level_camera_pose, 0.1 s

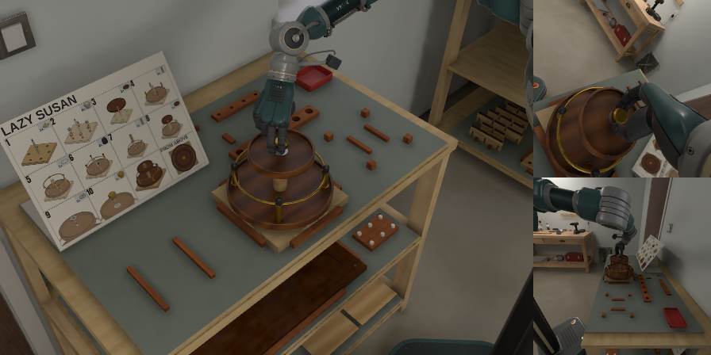R 29 866 986, 0 100 0, -29 0 -96, 26, tips 15 25 124, 24 66 125, 6 66 125, -10 43 56, -22 41 51. Base. Camera 1066, 0 70 71, 100 0 0
R507717497500600500471500404026t500500500i500500500m500500500r500500500l500500500 B500500500

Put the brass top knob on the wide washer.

R507717497500600500471500404031t500498500i500503500m500503501r500500499
